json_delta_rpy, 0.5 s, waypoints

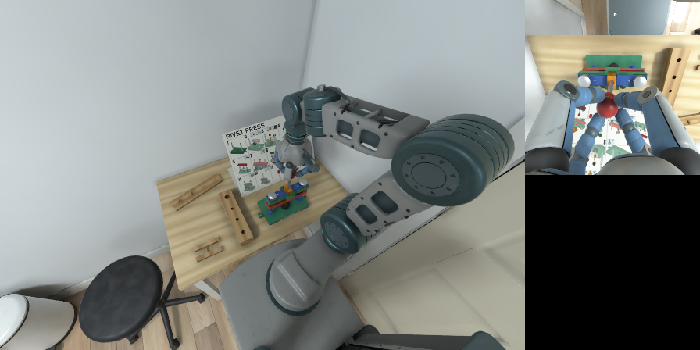R 339 -156 268, 5 -5 -100, 72 69 0, 27, tips 0 -28 156, 17 0 156, 0 18 157, -30 0 157. Base. Head -28 52. Camera 6 128 794, 54 -29 -79, -47 -88 0

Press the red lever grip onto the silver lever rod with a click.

{"arm": {"position": {"x": 0.0, "y": -0.2, "z": -1.7}, "grip": 0.57, "thumb": {"thumb_x": 0.0, "thumb_y": -26.7, "thumb_z": 0.5}, "index": {"index_x": 37.8, "index_y": 0.0, "index_z": 0.8}, "middle": {"middle_x": 0.0, "middle_y": 36.7, "middle_z": 0.6}, "ring": {"ring_x": -24.3, "ring_y": 0.0, "ring_z": 0.4}}, "head": {"pan": 0.1, "tilt": 0.0}}
